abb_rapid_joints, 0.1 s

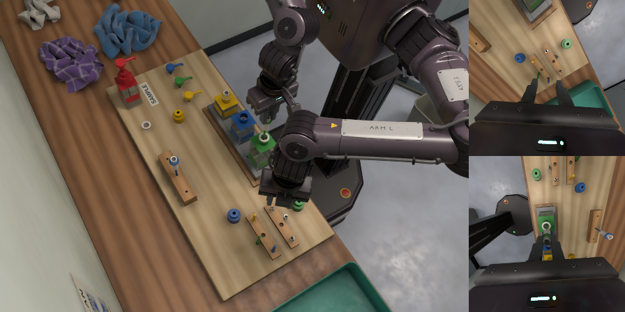R joints 126 -7 -109 97 -63 33 105, 377 107 290, 0 -1 -100, 100 1 0, 16. L joints 123 56 -129 109 -74 13 10, 454 293 226, 0 0 -100, -77 64 0, 37. Torso joints 794. Base. Camera 770 558 1168, -26 -40 -88, -86 50 3
T_ROB_R: MoveAbsJ [126.1,-6.6,-108.8,96.7,-62.7,32.5,104.7], vmax, fine, tool0;
T_ROB_R: g_MoveTo 15.8;
T_ROB_L: MoveAbsJ [122.6,55.7,-128.6,109.4,-74.0,13.1,9.8], vmax, fine, tool0;
T_ROB_L: g_MoveTo 37.0;
Set_torso [794.0];
Set_base [0.0,0.0,0.0];

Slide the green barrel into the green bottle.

T_ROB_R: MoveAbsJ [122.1,-7.9,-112.0,97.2,-59.6,27.7,106.0], vmax, fine, tool0;
T_ROB_R: g_MoveTo 9.6;
T_ROB_L: MoveAbsJ [122.5,55.7,-128.6,109.4,-73.9,13.1,9.9], vmax, fine, tool0;
Set_base [-0.1,0.1,0.0];
